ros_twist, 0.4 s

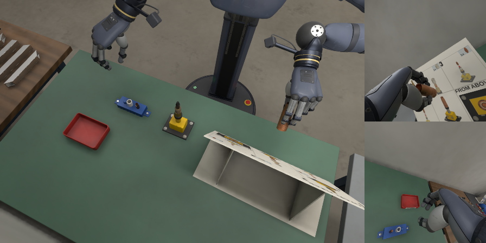R 530 -290 288, 8 -6 -99, 79 -61 10, 24, tips 15 27 124, 24 67 125, 6 66 125, -10 40 66, -22 39 60. L 519 219 244, 47 6 -88, -87 -12 -47, 20, tips 14 -27 124, 24 -63 125, 6 -62 125, -10 -43 56, -22 -42 51. Camera 909 49 830, -43 -15 -89, -33 94 0

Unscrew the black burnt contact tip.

right_twist: {linear: {x: 0.001, y: 0.080, z: -0.004}, angular: {x: 0.11, y: 0.15, z: -0.06}}
right_gripper: {position: 0.024}
right_thumb: {thumb_x: 0.000, thumb_y: 0.000, thumb_z: 0.000}
right_index: {index_x: 0.000, index_y: 0.000, index_z: 0.000}
right_middle: {middle_x: 0.000, middle_y: 0.000, middle_z: 0.000}
right_ring: {ring_x: 0.000, ring_y: 0.000, ring_z: 0.000}
right_little: {little_x: 0.000, little_y: 0.000, little_z: 0.000}
left_twist: {linear: {x: 0.000, y: 0.000, z: 0.000}, angular: {x: 0.00, y: 0.00, z: 0.00}}
left_gripper: {position: 0.005}
left_thumb: {thumb_x: 0.000, thumb_y: 0.000, thumb_z: 0.000}
left_index: {index_x: 0.000, index_y: 0.000, index_z: 0.000}
left_middle: {middle_x: 0.000, middle_y: 0.000, middle_z: 0.000}
left_ring: {ring_x: 0.000, ring_y: 0.000, ring_z: 0.000}
left_little: {little_x: 0.000, little_y: 0.000, little_z: 0.000}
